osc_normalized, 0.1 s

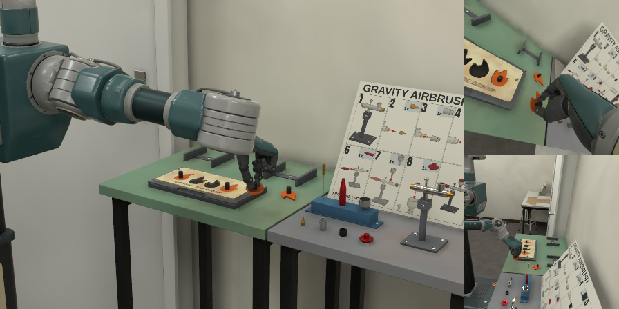R 448 -294 73, 7 0 -100, 99 -8 7, 0, tips 15 34 124, 16 55 126, 6 43 68, -10 40 60, -21 39 54. Base. Camera -880 -1312 683, 74 60 -31, 63 -78 0

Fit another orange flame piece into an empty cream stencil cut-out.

[0.020, 0.133, 0.014, 0.000, -0.010, 0.021, 1.00, 0.000, 0.000, 0.000, 0.000, 0.000, 0.000, 0.000, 0.000, -0.012, 0.000, 0.006, -0.010, -0.002, 0.005, -0.007, 0.000, 0.000, 0.000]
